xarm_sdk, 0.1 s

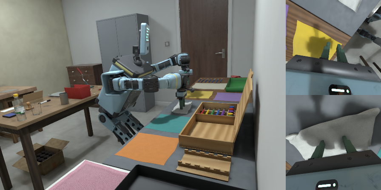R 522 -48 14, 0 -1 -100, 3 -100 1, 58. L 489 212 132, 1 1 -100, -97 -25 -1, 22. Base. Camera 928 -1428 495, -46 85 -25, 89 45 -9
right.set_servo_cartesian([521.8, -47.5, 13.7, 179.7, 0.2, 1.9])
right.set_gripper_position(444)
left.set_servo_cartesian([488.6, 211.9, 132.1, -179.2, 0.2, -75.4])
left.set_gripper_position(168)
base.move(0.0, 0.0, 0.0)

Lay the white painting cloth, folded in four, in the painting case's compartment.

right.set_servo_cartesian([521.8, -47.4, 9.7, 179.7, 0.3, 1.9])
left.set_servo_cartesian([488.6, 211.9, 132.0, -179.2, 0.2, -75.4])
base.move(-0.1, -0.1, 0.0)
